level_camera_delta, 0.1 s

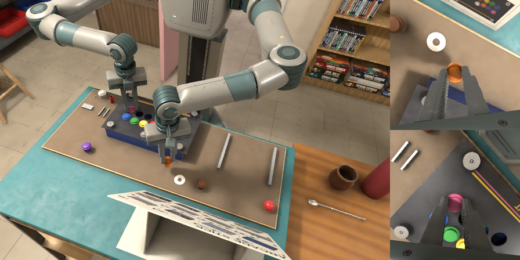R -187 739 707, -1 100 0, 95 1 30, 23. L -32 740 481, 0 100 -1, -96 0 -29, 23. Base. Camera 825, 6 77 63, 100 -8 0

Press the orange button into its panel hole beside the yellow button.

R500497500500500500477 L500487500500500500477 B500500500
